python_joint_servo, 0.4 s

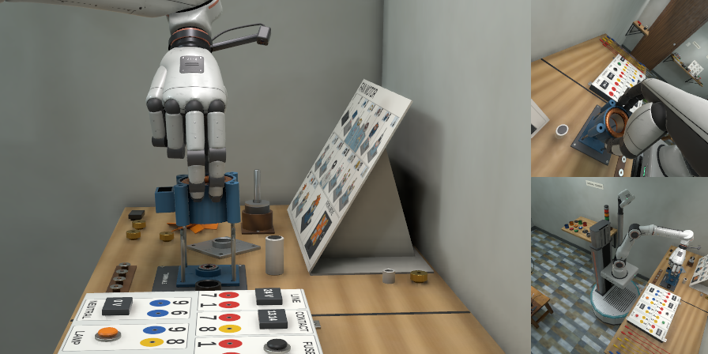R joints -31 12 85 -76 123 73, 545 143 155, 0 0 -100, 9 -100 0, 74, tips 22 18 177, 34 114 178, 9 114 178, -14 60 79, -31 59 72. Torso joints 302. Base. Camera 672 -1046 390, -4 98 -19, 100 4 0
arm.servo_j([-0.545, 0.214, 1.484, -1.324, 2.145, 1.270])
arm.gripper.move(0.074)
arm.move_thumb(0.022, 0.018, 0.177)
arm.move_index(0.034, 0.114, 0.178)
arm.move_middle(0.009, 0.114, 0.178)
arm.move_ring(-0.014, 0.060, 0.079)
arm.move_little(-0.031, 0.059, 0.072)
torso.move(0.302)
base.move(0.000, 0.000, 0.000)

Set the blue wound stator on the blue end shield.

arm.servo_j([-0.541, 0.238, 1.478, -1.327, 2.160, 1.260])
arm.gripper.move(0.060)
arm.move_thumb(0.024, 0.057, 0.169)
arm.move_index(0.032, 0.093, 0.175)
arm.move_middle(0.009, 0.094, 0.173)
arm.move_ring(-0.014, 0.061, 0.079)
arm.move_little(-0.030, 0.059, 0.072)
